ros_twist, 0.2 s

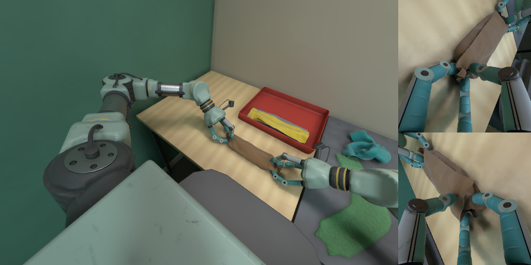R 433 -30 22, 4 77 -64, -3 -64 -77, 31, tips 0 -24 146, 20 11 147, -21 12 147. L 435 175 21, -3 -77 -64, -2 -64 77, 17, tips 0 18 145, 14 -8 144, -14 -8 144. Base. Camera 84 50 481, 49 41 -77, 64 -77 0

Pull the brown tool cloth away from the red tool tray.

right_twist: {linear: {x: 0.001, y: -0.002, z: -0.005}, angular: {x: -0.06, y: 0.01, z: 0.00}}
right_gripper: {position: 0.023}
right_thumb: {thumb_x: 0.000, thumb_y: 0.017, thumb_z: 0.000}
right_index: {index_x: -0.018, index_y: -0.011, index_z: 0.000}
right_middle: {middle_x: 0.013, middle_y: -0.008, middle_z: 0.000}
left_twist: {linear: {x: -0.001, y: 0.002, z: -0.009}, angular: {x: 0.03, y: 0.00, z: 0.00}}
left_gripper: {position: 0.000}
left_thumb: {thumb_x: 0.000, thumb_y: -0.050, thumb_z: -0.029}
left_index: {index_x: -0.058, index_y: 0.034, index_z: -0.042}
left_middle: {middle_x: 0.058, middle_y: 0.034, middle_z: -0.042}
cmd_vel: {linear: {x: 0.000, y: 0.000}, angular: {z: 0.00}}
